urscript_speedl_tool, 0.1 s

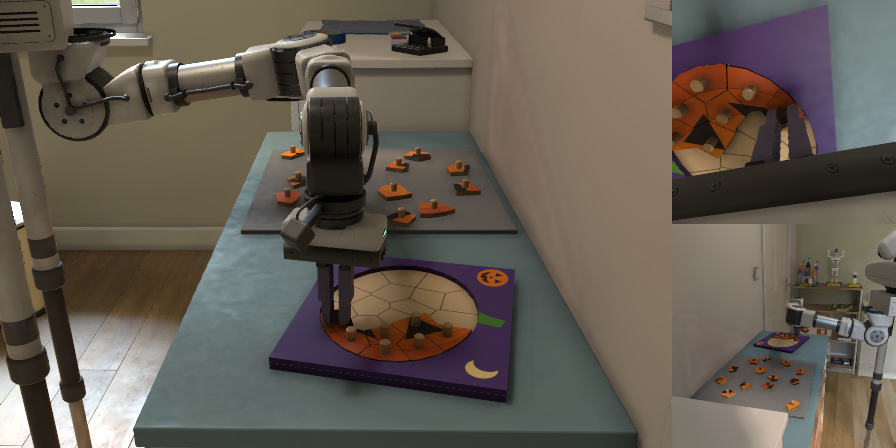R -5 416 733, 0 100 0, -97 0 25, 9. Base. Camera 1229, 0 38 92, 100 1 0

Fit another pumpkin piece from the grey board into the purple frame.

speedl(in_tool([0.000, 0.000, 0.000, 0.00, 0.00, 0.00]), a=5)
rq_move(203)
set_base([0.000, 0.000, 0.00])
